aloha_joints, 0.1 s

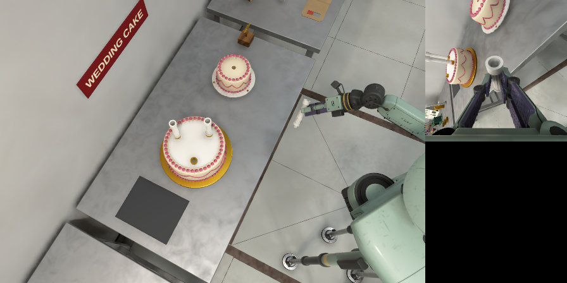R joints 107 91 -78 131 -57 53 33, 614 -89 940, 49 59 -64, -5 -71 -70, 19. Torso joints 608. Base. Camera 286 488 2097, 33 -15 -93, -51 -86 -4
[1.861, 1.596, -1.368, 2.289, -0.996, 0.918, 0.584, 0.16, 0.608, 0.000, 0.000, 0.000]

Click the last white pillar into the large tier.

[1.781, 1.644, -1.286, 2.328, -0.993, 0.880, 0.618, 0.00, 0.608, 0.000, 0.000, 0.000]
